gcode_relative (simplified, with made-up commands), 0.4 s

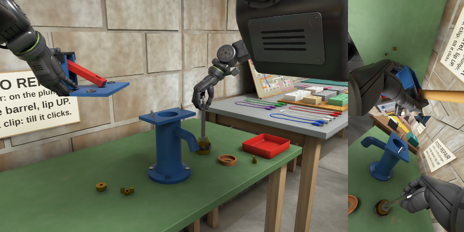R 544 -144 179, 0 -3 -100, 31 95 -2, 8, tips 14 31 104, 20 50 105, 4 52 104, -8 33 50, -18 33 45. L 516 334 349, 75 -66 -7, 12 3 99, 81, tips 13 10 103, 19 -95 102, 4 -94 105, -9 -96 100, -24 -82 89. Base. Camera -193 462 414, 81 -52 -27, -55 -84 -2

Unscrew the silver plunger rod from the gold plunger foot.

T1 G91 G1 X0.9 Y1.1 Z0.3 A0.4 B0.0 C30.7 S0.0
T1 M100 (ring) -0.9 1.0 -0.6
T2 G91 G1 X0.3 Y0.1 Z-0.2 A0.0 B0.0 C0.0 S77.1
